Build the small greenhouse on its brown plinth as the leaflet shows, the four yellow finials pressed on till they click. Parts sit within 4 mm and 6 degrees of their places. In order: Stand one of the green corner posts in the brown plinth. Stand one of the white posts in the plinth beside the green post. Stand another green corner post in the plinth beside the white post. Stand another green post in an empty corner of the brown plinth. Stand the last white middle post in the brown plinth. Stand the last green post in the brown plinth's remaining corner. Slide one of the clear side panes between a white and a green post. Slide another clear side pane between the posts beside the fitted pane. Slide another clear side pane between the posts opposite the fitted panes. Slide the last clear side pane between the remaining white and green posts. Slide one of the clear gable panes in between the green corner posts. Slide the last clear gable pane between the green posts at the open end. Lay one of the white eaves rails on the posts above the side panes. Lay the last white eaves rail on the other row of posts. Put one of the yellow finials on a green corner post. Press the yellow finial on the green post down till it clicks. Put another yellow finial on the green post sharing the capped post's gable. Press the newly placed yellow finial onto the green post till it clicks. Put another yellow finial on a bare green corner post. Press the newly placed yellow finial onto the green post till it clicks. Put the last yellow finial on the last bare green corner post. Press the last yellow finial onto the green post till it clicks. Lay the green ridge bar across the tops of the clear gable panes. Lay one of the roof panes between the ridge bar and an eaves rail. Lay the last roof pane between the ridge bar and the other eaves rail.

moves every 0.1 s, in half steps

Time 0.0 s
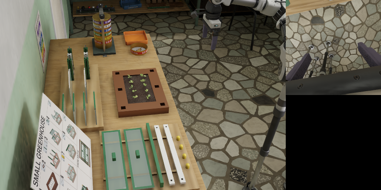C538 R582697608500600501482499598110e669662621

hold
R500494500
R500480500e500482500
R500462500e500464500
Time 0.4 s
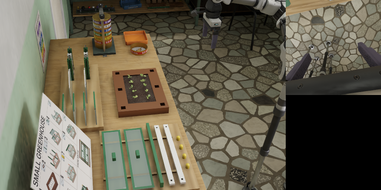C538 R582694608499600501482499598110e669661621

R500450500e500452500
R500448500e499452499
R500454500e500456500
R500462500e501460501
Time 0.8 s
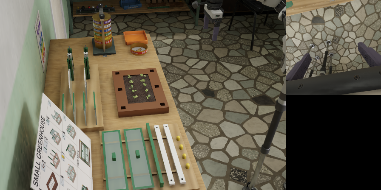C538 R582685608499600501482499598110e668651621

R500476500e501466501
hold
hold
hold
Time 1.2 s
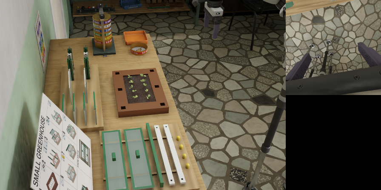C538 R582682608500600501482499598110e669647621

hold
hold
hold
B501498500
B504493500
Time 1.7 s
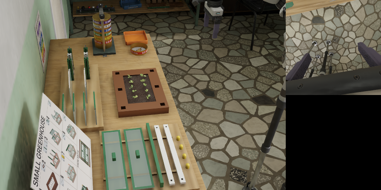C538 R582682609499600501482499598110e668647621

B508487499
B512481499
B514475499
B517470499
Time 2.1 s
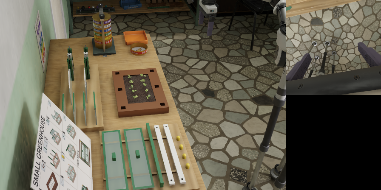C538 R576682616499600501482499598110e663647627

B519466499
B522462498
B524459498
B526457498
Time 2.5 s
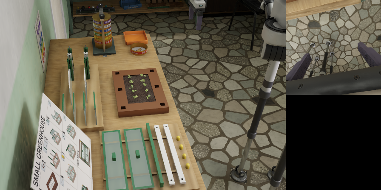C538 R564682631499600501482499598110e653647640

B526456499
B526455498
B526454498
B526455498
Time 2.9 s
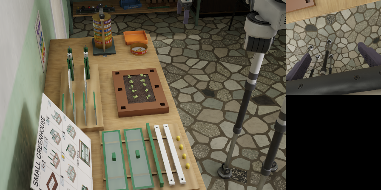C538 R551682648500600501483499599110e639647657

R500500500 B526456499
B524459498
B523461498
B520465498
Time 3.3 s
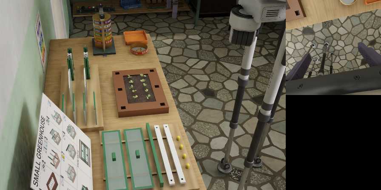C538 R539682663500600501483499599110e627647672

B518470499
B515475499
B512480499
B508485500
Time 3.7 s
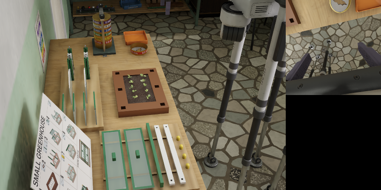C538 R532682672500600501484499599110e619647682

B505491500
hold
hold
hold
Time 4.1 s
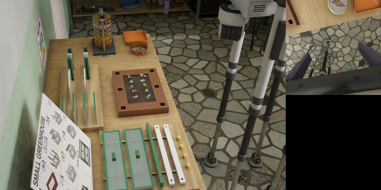C538 R531682673500600501484499599110e618647684

hold
hold
hold
R482504487500492500460
R462510470500482500460
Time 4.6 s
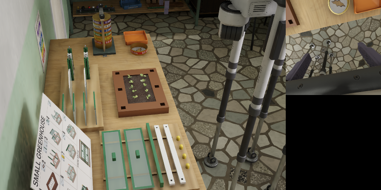C538 R530682672499600501482499598110e617647684

R438516454500472500460
R426518443500464500460e418500505
R416520436500460500460e407500502
R415520434500460500463e401500496
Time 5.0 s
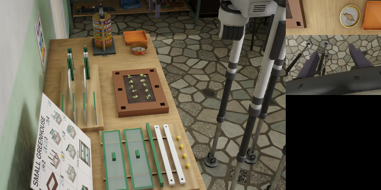C538 R518685663500600501463499593070e601648685

R414522433500460500500
R415522434500460500500
R415522434500458500500e402512482
R415520434499458501500e403508475
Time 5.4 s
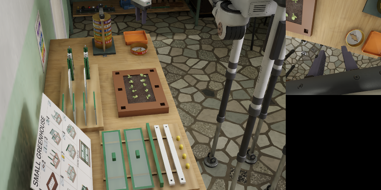C538 R499690648500600500436500577038e580650683

R414520433500460503500e406508469
R414522433500460500500e407512464
R414522433500460500500e406514456
R414522433500460500500e409514451
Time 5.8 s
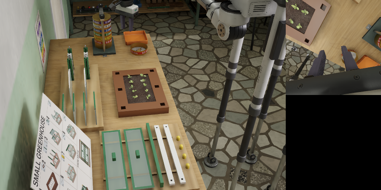C538 R481694634500600500417500555038e560652675

R415522434500460503500e413514447
R415520434500458503500e416514441
R415520434499458501500e418514434
R415522434500460500500e419514427
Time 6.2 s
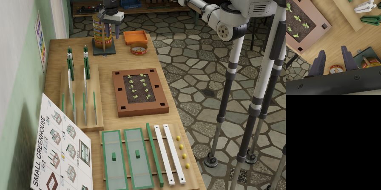C538 R464698621500600500404500529038e543655663

R415522434500460500500e425514422
R415520434501460501500e426516413
R416520436500460503500e434514411
R420520440500464503500e443508408
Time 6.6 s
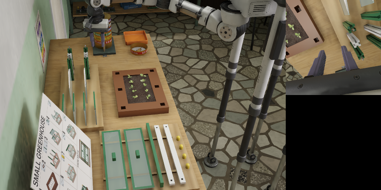C538 R447702607500600500400500501038e528658645

R435516453500470500500e455506416
R453510467500478500500
R475504485
R490502495500496503500
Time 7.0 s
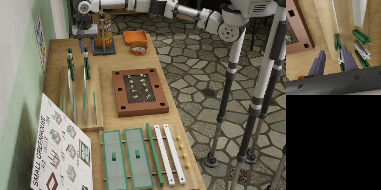C538 R437705599501600500401501485038e520659631

hold
hold
hold
R493522507
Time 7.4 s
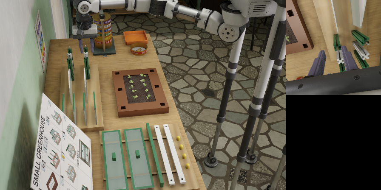C538 R437705600500600500401500484038e521659632

R485546511500502503500
R484568512
R490572509
R494566505
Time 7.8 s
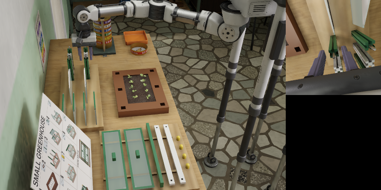C538 R434718602499600500401499485038e520665632

R499554501
R500532500
hold
hold
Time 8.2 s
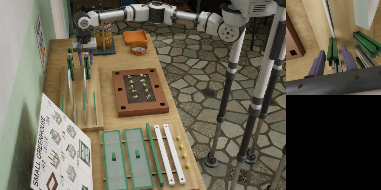C538 R434724602499600500401499485038e520669632

R500500500499500501463
hold
R500500500500500500500
hold
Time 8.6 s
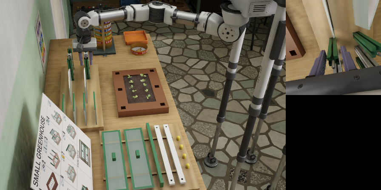C538 R434724602498600500401498485027e520669633

R500500500
hold
hold
hold
R500478500e499482499
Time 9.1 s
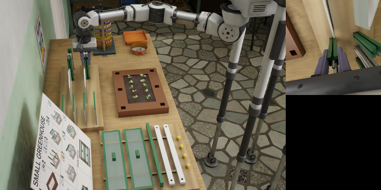C538 R434724602499600500401499485020e520669633

R501450499e501468499
R509420495e504456502
R523412487e512454513
R551430470499496499500
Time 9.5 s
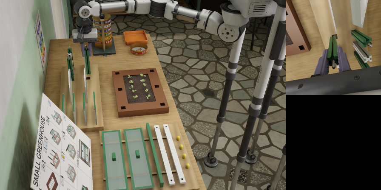C538 R437708600498600500401498485020e521662634

R580462451497494497500
R596488442
R600496440499498499500e532494552
R602500439
